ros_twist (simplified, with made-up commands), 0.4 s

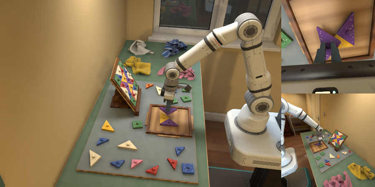R 502 25 81, 0 -1 -100, 10 99 -1, 12. Base. Camera 522 1093 925, 10 -81 -58, -99 -13 2

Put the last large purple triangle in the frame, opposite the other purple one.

twist: {linear: {x: -0.025, y: -0.021, z: -0.024}, angular: {x: 0.00, y: 0.00, z: 0.00}}
gripper: {position: 0.008}
cmd_vel: {linear: {x: 0.000, y: 0.000}, angular: {z: 0.000}}
